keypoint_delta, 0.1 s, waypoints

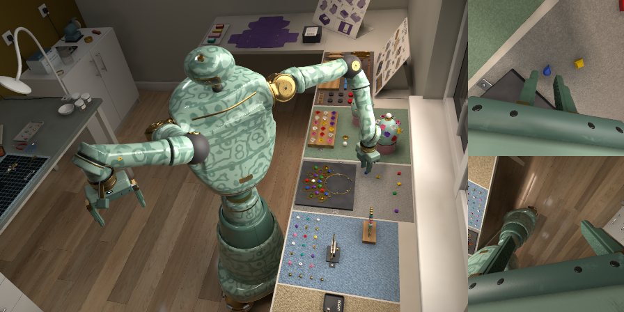R -452 812 695, 0 100 0, -90 0 -44, 110. L 381 1359 1267, -1 100 0, 38 0 -92, 27. Base. Camera 1397, -11 68 72, 99 16 0

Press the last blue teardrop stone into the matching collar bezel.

R499500500501501499501501499 L504504501502500499501500498 B500500500
